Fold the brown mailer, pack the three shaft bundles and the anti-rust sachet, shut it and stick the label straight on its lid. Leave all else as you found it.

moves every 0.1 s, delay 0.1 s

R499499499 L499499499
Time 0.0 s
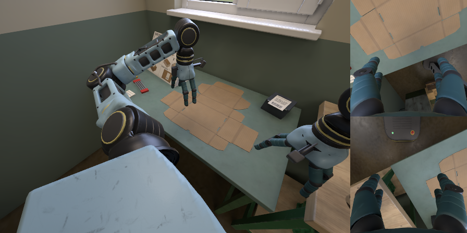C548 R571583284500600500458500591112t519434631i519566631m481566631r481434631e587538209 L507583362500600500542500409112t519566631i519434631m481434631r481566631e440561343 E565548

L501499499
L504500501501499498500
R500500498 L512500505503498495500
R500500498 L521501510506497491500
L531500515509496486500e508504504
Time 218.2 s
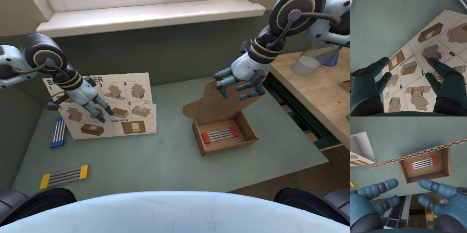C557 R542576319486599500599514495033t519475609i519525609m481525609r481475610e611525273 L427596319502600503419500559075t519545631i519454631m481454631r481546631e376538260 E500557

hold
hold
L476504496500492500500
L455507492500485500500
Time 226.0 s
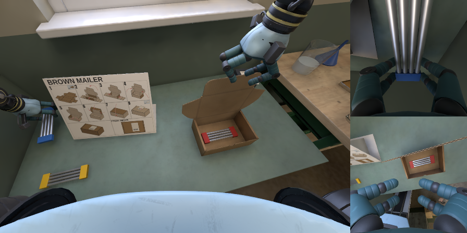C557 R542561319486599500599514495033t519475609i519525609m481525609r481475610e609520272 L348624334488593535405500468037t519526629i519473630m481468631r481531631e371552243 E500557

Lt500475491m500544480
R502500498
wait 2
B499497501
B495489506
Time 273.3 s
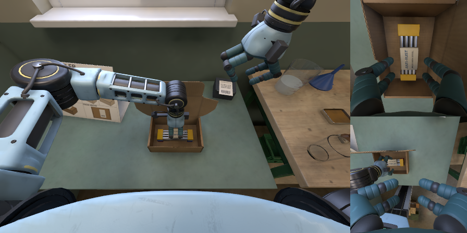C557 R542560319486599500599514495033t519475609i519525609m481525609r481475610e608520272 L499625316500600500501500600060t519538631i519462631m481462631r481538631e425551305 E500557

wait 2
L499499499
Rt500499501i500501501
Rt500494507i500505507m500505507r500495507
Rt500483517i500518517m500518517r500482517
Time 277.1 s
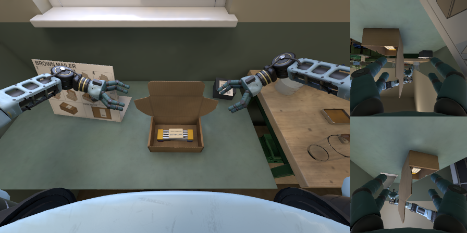C557 R556609342423562487520504402088t519448631i519552631m481552631r481448631e613549278 L439610347587550499501500600088t519552631i519448631m481448631r481552631e382560274 E500557

R509526510496519513500
R507519506497514509500
R504510503
hold
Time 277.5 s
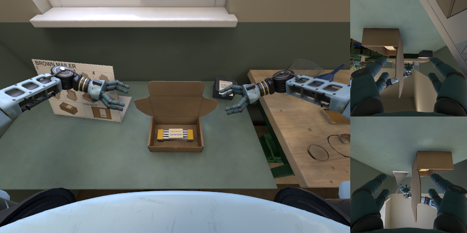C557 R559617346414551499501500400088t519448631i519552631m481552631r481448631e613555277 L439609347587550499501500600088t519552631i519448631m481448631r481552631e382560274 E500557

hold
hold
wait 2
R498499499
hold
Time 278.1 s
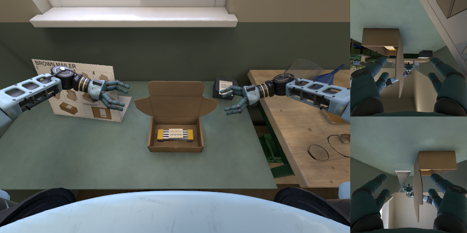C557 R559617346414550501499500400088t519448631i519552631m481552631r481448631e613555277 L439610347587550499501500600088t519552631i519448631m481448631r481552631e382560274 E500557

hold
hold
hold
R493499513 L503498506500500507500
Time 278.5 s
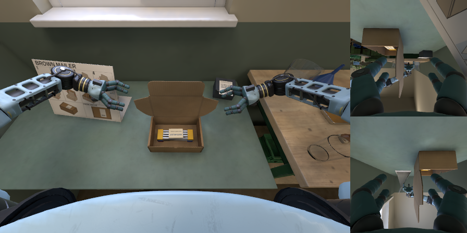C557 R558617346414550501499500400088t519448631i519552631m481552631r481448631e613555277 L439609347587550499501500600088t519552631i519448631m481448631r481552631e382560274 E500557

R485500526 L507497514500500514500
R475500528 L511495521500500519500
R468501521 L515496523500500521500
R464500510 L521496518501500517500
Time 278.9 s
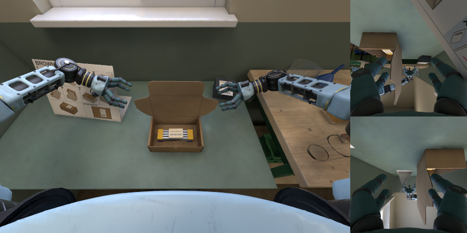C557 R552617353413550500500500400088t519448631i519552631m481552631r481448631e607557284 L442609352577564499501501600088t519552631i519448631m481448631r481552631e385557279 E500557

R465500502e490498511 L528497511501500512500
R475500499 L534498505
R486499498 L534499501
L525500500
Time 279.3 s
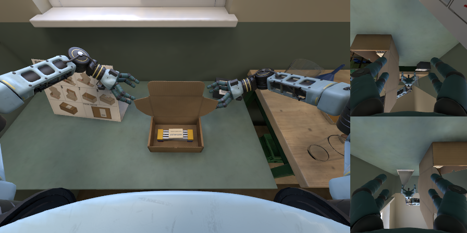C557 R543617355414550500500500400088t519448631i519552631m481552631r481448631e605556286 L452609356570572499501500600088t519552631i519448631m481448631r481552631e389555284 E500557

L514500499
hold
hold
hold
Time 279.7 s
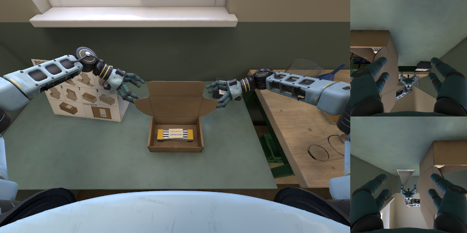C557 R543617354414550501499500400088t519448631i519552631m481552631r481448631e605556286 L455609356570572499501500600088t519552631i519448631m481448631r481552631e390555285 E500557

hold
R502499483t500506500i500494500m500495500r500505500
R504499467
R503500456t500506500i500494500m500495500r500505500 L500499499
R501502455t500506500i500494500m500495500r500505500
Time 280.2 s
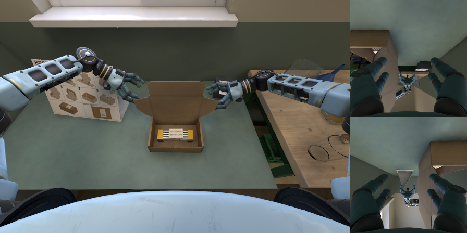C557 R543617349414551501499500400078t519454631i519548631m481548631r481452631e611554280 L455609355570572499501500600088t519552631i519448631m481448631r481552631e390555285 E500557

R497504460t500506500i500494500m500495500r500505500
R494506465t500506500i500494500m500495500r500505500
R491506469t500505500i500495500m500495500r500505500
R487505472t500505500i500495500m500495500r500505500
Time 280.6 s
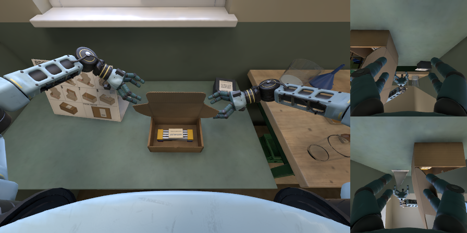C557 R542619337414550501499500400064t519461631i519541631m481538631r481457631e616554273 L455609356570572499501500600088t519552631i519448631m481448631r481552631e390555285 E500557

R483502476t500505500i500495500m500495500r500505500
R478498482t500505500i500495500m500495500r500505500
R475494489t500505500i500495500m500496500r500505500
R472491496t500505500i500495500m500496501r500505500e494495511
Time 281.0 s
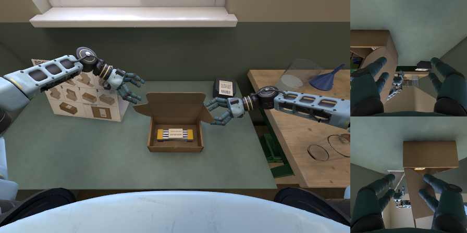C557 R536619330414550501499500400051t519468631i519535631m481526630r481464631e617554271 L455609356570572499501500600088t519552631i519448631m481448631r481552631e390555285 E500557

R471490501t500505500i500495500m500497501r500505500
R472491503t500505500i500495500m500497501r500505500
R474494504t500505500i500495500m500496501r500505500
R478497503t500505500i500495500r500505500
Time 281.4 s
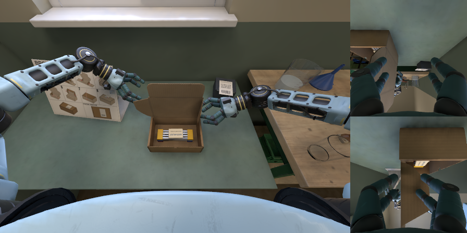C557 R529617330414550500500500400041t519473631i519530631m481523631r481468631e615553275 L455609356570572499501500600088t519552631i519448631m481448631r481552631e390555285 E500557

R481499503t500505500i500495500m500496500r500505500
R484500504t500505500i500495500m500501500r500505500
R486500505t500505500i500495500r500505500
R487500505t500505500i500495500r500505500
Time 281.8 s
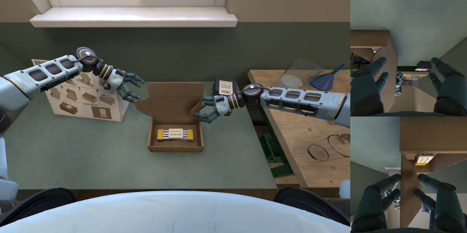C557 R523617332414550500500500400029t519479631i519525631m481521631r481474631e612553279 L455609356570572499501500600088t519552631i519448631m481448631r481552631e390555285 E500557

R489500505t500499500i500495500r500505500
R491500505t500498500i500495500r500505500
R493500505i500495500r500505500
R494500505i500495500r500505500
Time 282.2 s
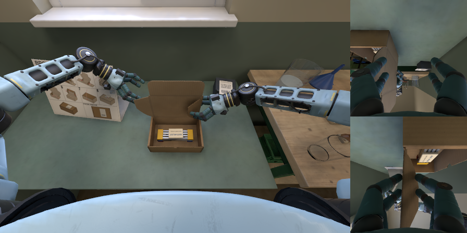C557 R519617334414550500500500400023t519479631i519519631m481523631r481480631e610553281 L455609356570572499501500600088t519552631i519448631m481448631r481552631e390555285 E500557

R494499504i500495500r500505500
R495499504i500500501r500505500
R496499503i500501500r500505500
R497500503r500505500
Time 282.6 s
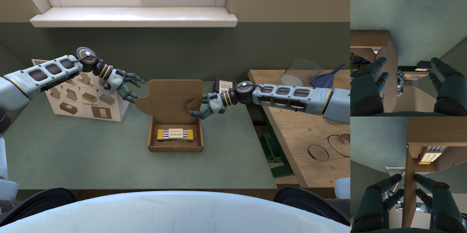C557 R518617335414550501499500400022t519479631i519517632m481522631r481485631e609553283 L455609356570572499501500600088t519552631i519448631m481448631r481552631e390555285 E500557

R497500501r500505500
R498500499r500505500
Rt500505499i500491497m500492498r500507497
R499500497t500515495i500477490m500477492r500520489
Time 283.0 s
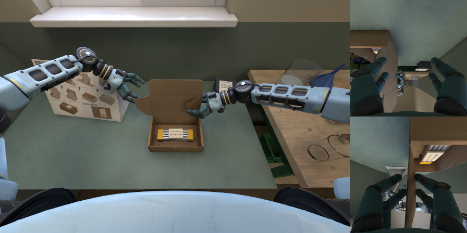C557 R517617336414550501499500400021t519480631i519517631m481521631r481490631e608554283 L455609356570572499501500600088t519552631i519448631m481448631r481552631e390555285 E500557

Rt500523489i500465480m500466482r500531478
Rt500520489i500467478m500468481r500531477
Rt500512494i500469480m500471482r500532477
Rt500511494
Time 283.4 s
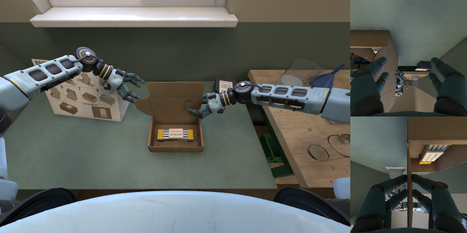C557 R517617335413550501499500400002t519493626i519510629m481513629r481493629e609554283 L455609356570572499501500600088t519552631i519448631m481448631r481552631e390555285 E500557

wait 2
L498498486t500494500i500504500m500505500r500494500
L497498473
L497498465500500498500t500494500i500504500m500505500r500494500e479496475
L500499465500500494500t500494500i500504500m500505500r500494500e481498476
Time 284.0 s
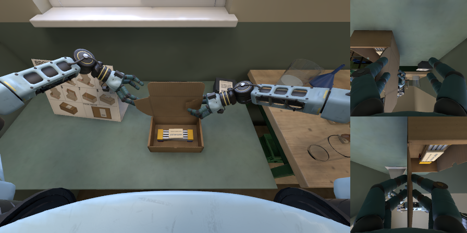C557 R517617335413550500499499400002t519493626i519510629m481513629r481493629e609554283 L454609350570572500501500600079t519546631i519452631m481453631r481547631e386555281 E500557

L505500467500500491500t500494500i500504500m500505500r500494500
L510501468499500490500t500494500i500504500m500505500r500494500
L515501470499500490500t500494500i500505500m500505500r500494500
L519500473500501490500t500495500i500505500m500505500r500494500
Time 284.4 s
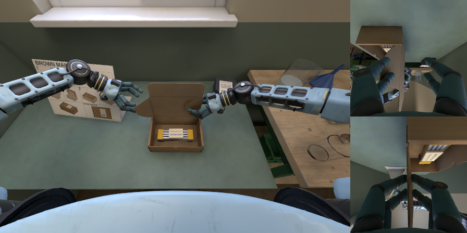C557 R517617335414550500499500400002t519492626i519510629m481513629r481493629e609554283 L457609340577564500500500600067t519539631i519456631m481463631r481540631e381555273 E500557

L523500476500501490500t500495500i500505500m500505500r500495500
L526501479500500490500t500495500i500505500m500505500r500495500
L527501484500500490500t500495500i500505500m500505500r500495500
L528501489500500490500t500495500i500505499m500504500r500495500
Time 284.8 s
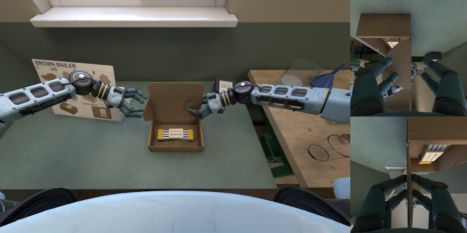C557 R517617335414550500499500400002t519492626i519510629m481513629r481493629e609554283 L464609333583555500501500600055t519533631i519462631m481472630r481534631e379557271 E500557

L527500494t500495501i500505500m500504501r500495501
L525500497t500495500i500505500m500503501r500495500
L521500500t500495500i500505500m500503501r500495500
L519500502t500495500i500505500m500504500r500495500
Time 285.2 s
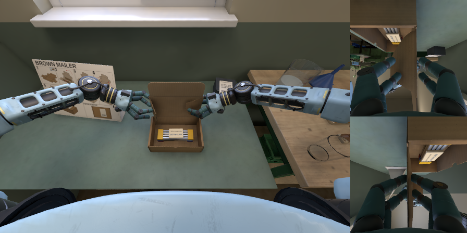C557 R517617335414550501499500400002t519492626i519510629m481513629r481493629e609554283 L472609332586550499501500600043t519526631i519467631m481477631r481529631e381559273 E500557

L516500504t500495500i500505500m500499500r500495500
Rt500510495i500470480 L515500504t500495500i500505500m500499500r500495500
L512500505t500495500i500505500r500495500
L511500504t500495500i500505500r500495500
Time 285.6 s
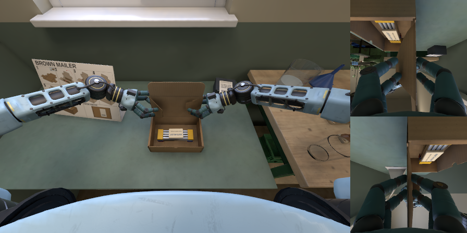C557 R517617335414550501499500400002t519492626i519510629m481513629r481493630e609554283 L477609333586550499501500600031t519520631i519473631m481477631r481523631e383560276 E500557

L509500505t500495500i500505500r500495500
L508500504t500495500i500505500r500495500
L507500504t500495500i500505500r500495500
L506500504t500495500i500505500r500495500
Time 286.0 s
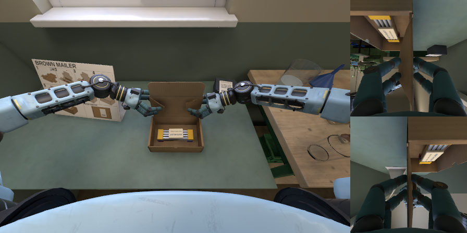C557 R517617335414550501499500400002t519492626i519510629m481513629r481493630e609554283 L479609335586550499501500600019t519514631i519479631m481476631r481517631e385560279 E500557

L505500504t500495500i500505500r500495500
L504500503t500495500i500505500r500495500
L503500502t500495500i500505500m500501500r500495500
L503500501t500495500i500499500r500495500
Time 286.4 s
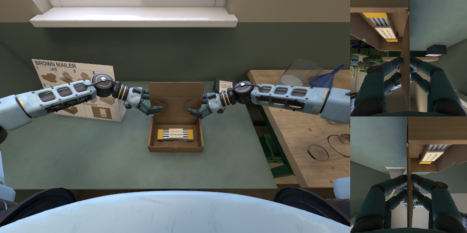C557 R517617335414550501499500400002t519492626i519510629m481513629r481493630e609554283 L481609336586550499501500600009t519508631i519483631m481476631r481511631e386561280 E500557

Lt500500499i500499500r500495500
L502500499t500501500r500495500
L502499498t500494498i500509497m500507498r500493497
L501499497t500483492i500526489m500525491r500478487
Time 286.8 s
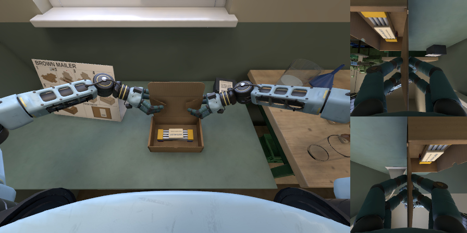C557 R517617335414550501499500400002t519492626i519510629m481513629r481493630e609554283 L481610336586550499501500600009t519507631i519482631m481477631r481507631e386561280 E500557

Lt500474484i500538477m500538480r500466474
Lt500474481i500539473m500536478r500465470
Li500537474
Lm500534479r500466471
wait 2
Rt500505498i500483492m500484493r500518490
Rt500499500i500499500m500501500r500501500
Rt500498500i500502500m500502500r500498500
Rt500496500i500503500m500503500r500496500
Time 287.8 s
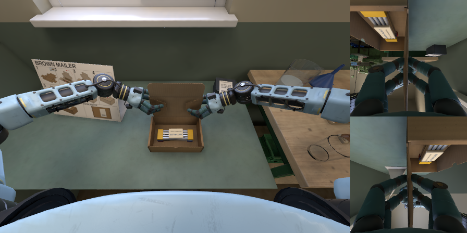C557 R517617335414550501499500400005t519491627i519512630m481515629r481492630e609554283 L481610336586550500501499600000t519503630i519487630m481484629r481503629e386561280 E500557

Rt500488502i500511500m500510500r500483500
R500499499t500482503i500520500m500519501r500477501
Rt500483503i500520500m500521501
Rt500489502i500511500m500518500
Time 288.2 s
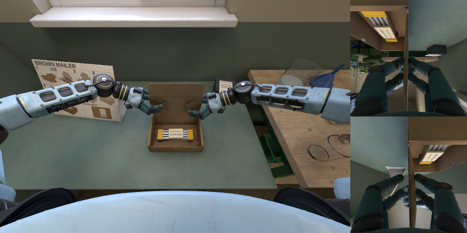C557 R517617335414550501499500400039t519474630i519529630m481533631r481473631e609554283 L481610336586550499501500600000t519503630i519487630m481484629r481503629e386561280 E500557

Rt500494501i500503500m500512499
Rt500497501i500500501m500506500
Rm500502500
Rm500498501
